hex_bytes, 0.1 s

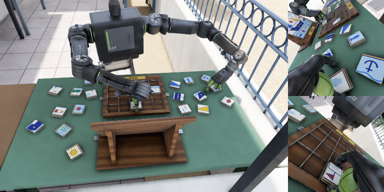R -19 770 725, 0 100 0, -11 0 99, 51, tips 14 13 124, 23 79 125, 7 79 125, -10 42 56, -22 42 51. L 439 789 892, -1 100 0, 89 1 45, 80, tips 15 0 124, 24 -94 126, 7 -95 125, -10 -40 66, -22 -39 59. Base. Camera 793, 2 70 72, 100 -3 0

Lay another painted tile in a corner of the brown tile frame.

800800800800800800A0C8008008008008008008008008008008008008008008008008008008008008002D5800800800800800800800800800800800800800800800800800800
